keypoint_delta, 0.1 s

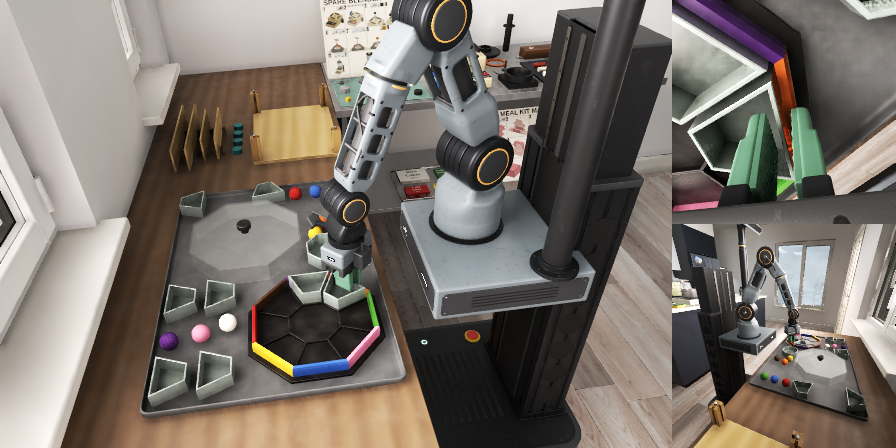R -11 708 770, 0 100 0, 61 0 79, 14. Base. Camera 753, -3 59 80, 100 5 0

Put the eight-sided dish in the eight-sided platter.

R497481504 B500500500
